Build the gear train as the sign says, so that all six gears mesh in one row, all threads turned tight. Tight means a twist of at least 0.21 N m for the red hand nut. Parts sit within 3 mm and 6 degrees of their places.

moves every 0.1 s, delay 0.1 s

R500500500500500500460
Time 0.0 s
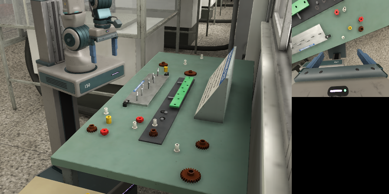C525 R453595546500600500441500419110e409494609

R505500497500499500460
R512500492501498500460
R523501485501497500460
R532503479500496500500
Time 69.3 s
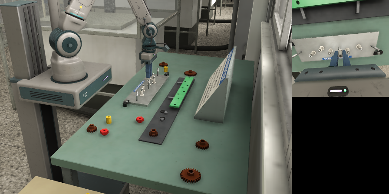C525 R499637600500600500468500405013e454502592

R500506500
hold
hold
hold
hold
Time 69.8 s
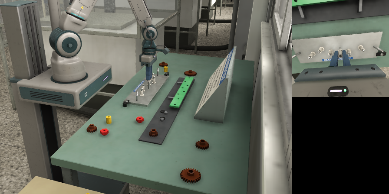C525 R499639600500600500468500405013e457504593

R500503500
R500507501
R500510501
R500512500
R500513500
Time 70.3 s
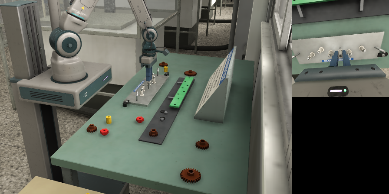C525 R499641601500600500468500405013e458505593

R500513500
R500513500
R500512500
R499510499
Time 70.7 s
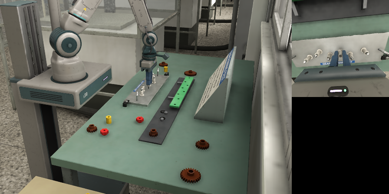C525 R500646601500600500469500405013e463508594

R500507500
hold
hold
hold
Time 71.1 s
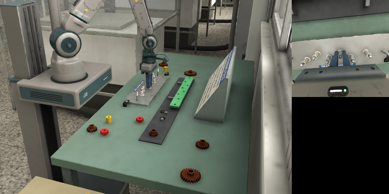C525 R500650601500600500468500405013e465510595

R499499500500500500510
R500499500500500500509
R500498500
R500497500
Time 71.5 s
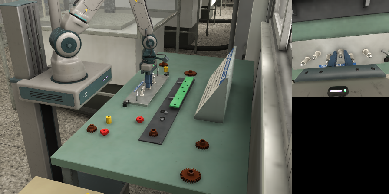C525 R500649601500600500468500405022e465510595

R499491499
R500484499
R502472496
R505466489500500500518
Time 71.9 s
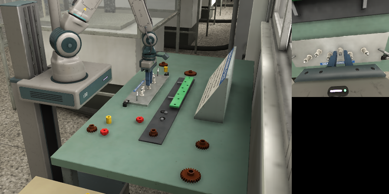C525 R499645601500600500469500405022e462508594

R511474473
R517488457
R521498448
R521500446
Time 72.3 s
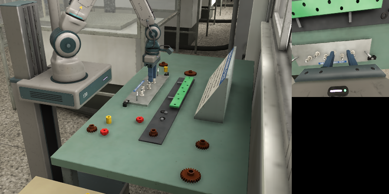C525 R505636588500600500468500405040e458503587

R520500447
R521500447e515506477
R521500447
R521500447
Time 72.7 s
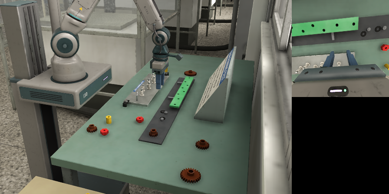C525 R513636566500600500469500405040e464504576

R521500447
R521500447
R521501447
R520501447
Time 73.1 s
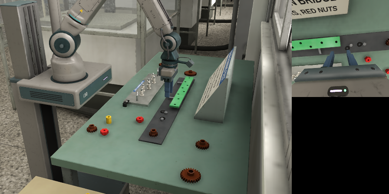C525 R522636545500600500469500405040e470508565

R521500447
R521500447
R521500448
R521500448
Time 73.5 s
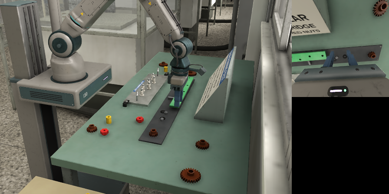C525 R530636523500600500469500405040e475514554

R521500447
R521500447
R521501447
R521502448
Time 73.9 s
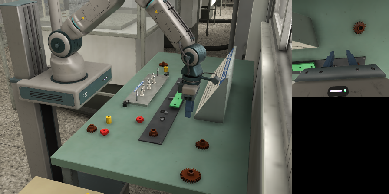C525 R539636502500600500469500405040e480523542

R520506451
R517512456
R512519468
R508522480
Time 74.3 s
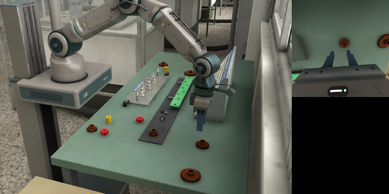C525 R546639482499600500468500405040e485536530

R504518492
R501512498
R500505500
R500502500
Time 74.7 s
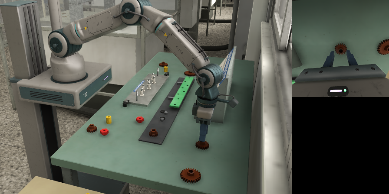C525 R548646479500600500469500405040e487544526

hold
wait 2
R500509499
R499517498
R499518499
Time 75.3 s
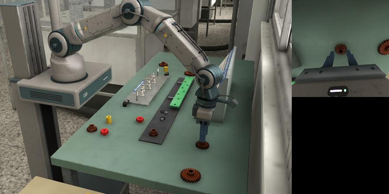C525 R548647479500600500468500405040e488545526

R500512499
R500506500
hold
hold
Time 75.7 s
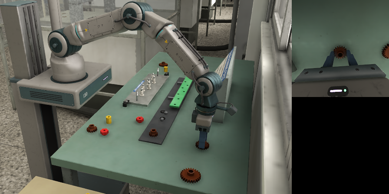C525 R548653479500600500468500405040e489548525

R500500500501500500460
hold
R500500500500500500500
hold
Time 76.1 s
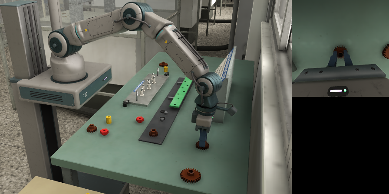C525 R548653478500600500468500405021e488548524

hold
hold
R500492500
R499482502
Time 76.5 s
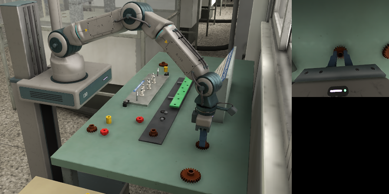C525 R548653479500600500468500405021e488548525

R496470509
R492465517e491467518
R486465529e489460525
R481469539
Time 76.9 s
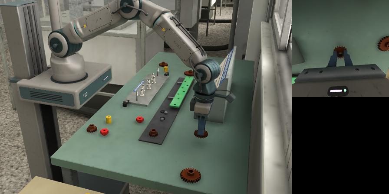C525 R545641483500600500468500405021e486539528

R478477545
R476485548
R476493550
R476496551
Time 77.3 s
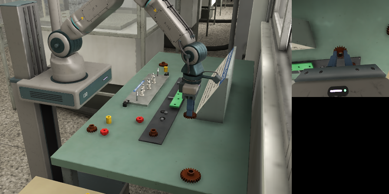C525 R536633502500600500468500405021e479523540

R475499551
R475499550
R476500550
R476499550
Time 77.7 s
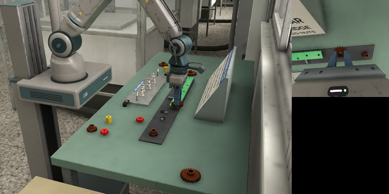C525 R526632522500600500468500405021e473512551

R476500551
R475499551
R475500551
R476500550
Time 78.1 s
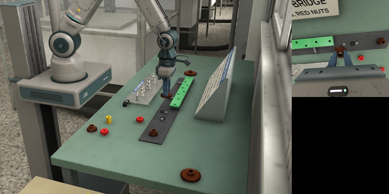C525 R516632543500600500468500405021e466506561

R476500550
R476499550
R475499551
R475500551
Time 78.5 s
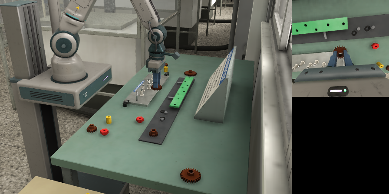C525 R507632564500600500468500405021e459501571

R476500550
R476501550
R477503547
R479507542
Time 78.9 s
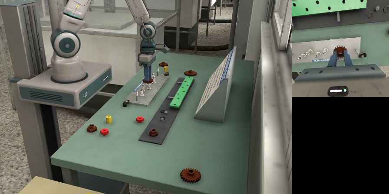C525 R497632584500600500469500405021e452498580

R487516527
R494523512
R499521502
R500513499500500500500
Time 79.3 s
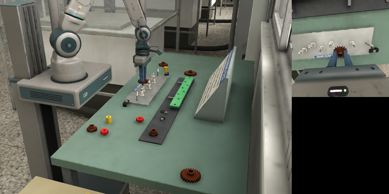C525 R492639594500600500469500405021e454501587

R500505499
hold
R500500500
hold
hold
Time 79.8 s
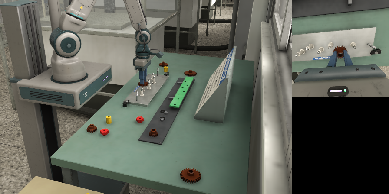C525 R492642594500600500469500405021e457503588

R500501500
R500502500
R500504500
R500505499
R500505499
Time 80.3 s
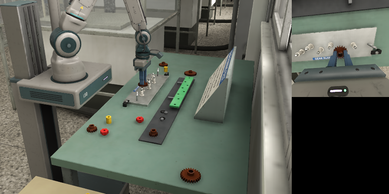C525 R492642594500600500469500405021e458503588

R500505500
R500505500
R500505500
R500505500
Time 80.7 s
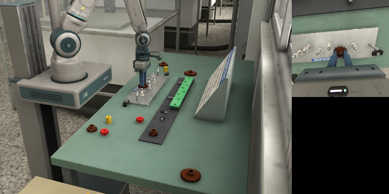C525 R492645594500600500469500405021e460504589

R499505500
R500505500
R500504500
R500504500
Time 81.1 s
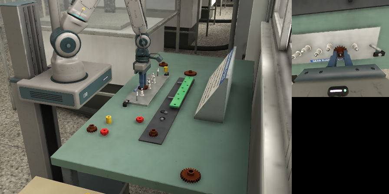C525 R492647594500600500469500405021e462506589

R499505500
R500504500
R500502500
hold
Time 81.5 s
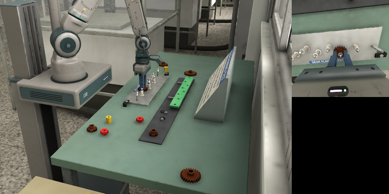C525 R492649594500600500469500405021e463507589

hold
R500499499500500500510
R500499499500500500509
R500498500
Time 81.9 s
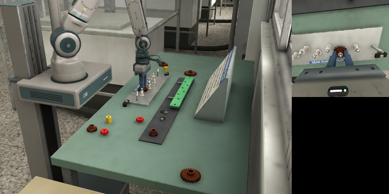C525 R492648594500600500469500405031e463507589

R500497500
R500491500
R500483499
R501473493
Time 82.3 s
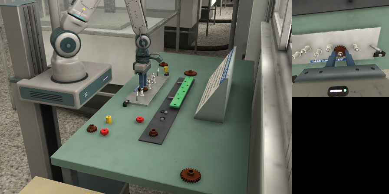C525 R492646594500600500469500405030e462506589

R504469484500500500510
R509477467
R513490451
R515499443
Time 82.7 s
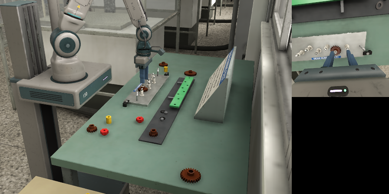C525 R494636585500600500469500405040e454500583

R514501442
R514500443e511504474
R515500443
R515500443
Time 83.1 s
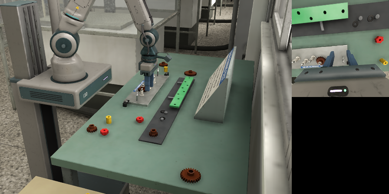C525 R500636561500600500469500405040e458500571

R514500442
R514500442
R515500443
R515500443
